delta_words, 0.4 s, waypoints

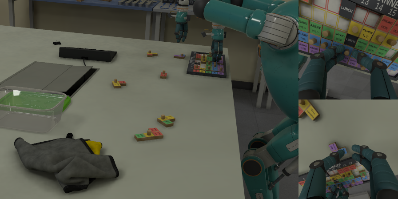R 194 452 2093, 1 100 0, 49 -1 87, 16, tips 0 -17 145, 12 16 147, -12 16 147. L 360 500 1932, 1 100 -6, -12 6 99, 16, tips 0 17 145, 12 -16 147, -12 -16 146. Base. Camera 539, 2 36 93, 100 -7 0

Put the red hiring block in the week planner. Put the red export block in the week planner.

R left 1 up 1 near 6 tipaway 0 open 1t500500500i500501500m500500500 L left 19 up 34 near 16 ccw 6 open 1t500500500i500500500m500500500 B500500500
